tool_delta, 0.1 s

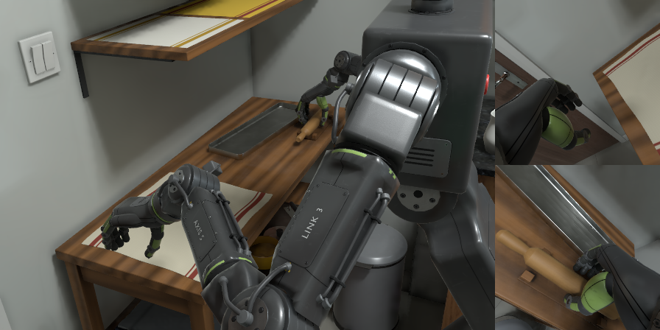R 180 654 1528, 1 100 -1, -92 2 40, 44, tips 15 18 124, 21 76 125, 4 78 125, -12 78 122, -27 80 109. L -235 562 772, -24 96 11, 87 26 -43, 41, tips 15 -19 124, 21 -75 125, 4 -76 125, -12 -76 122, -27 -78 110. Base. Camera 680, -2 46 89, 100 5 0

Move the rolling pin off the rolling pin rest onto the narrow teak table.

R500500500500500500485t501516497i500491499m500494499r500495500l500494500 L500500500500500500499t500500500i500500500m500500500r500500500l500500500 B500500500
